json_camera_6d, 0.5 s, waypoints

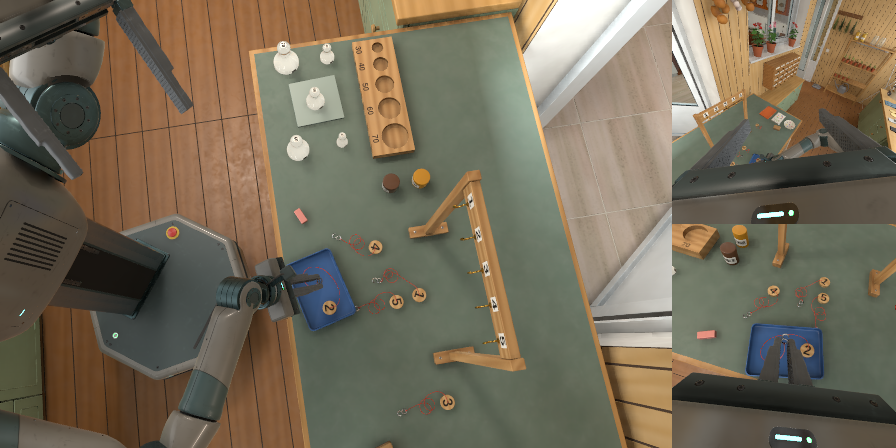R -50 139 1235, 54 0 84, 33 92 -20, 12. L -223 -99 561, 52 81 28, -68 59 -44, 128. Camera 2104, 0 -22 -98
{"right": {"position": [-0.050, 0.139, 1.235], "rotation": [0.777, -0.385, -0.498, 0.327, 0.923, -0.203], "gripper": 0.012}, "left": {"position": [-0.223, -0.099, 0.561], "rotation": [0.524, -0.039, -0.851, -0.677, 0.587, -0.444], "gripper": 0.128}}

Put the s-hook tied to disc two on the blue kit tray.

{"right": {"position": [-0.030, 0.160, 1.291], "rotation": [0.772, -0.386, -0.504, 0.328, 0.922, -0.204], "gripper": 0.000}, "left": {"position": [-0.223, -0.099, 0.561], "rotation": [0.523, -0.039, -0.851, -0.678, 0.587, -0.444], "gripper": 0.128}}
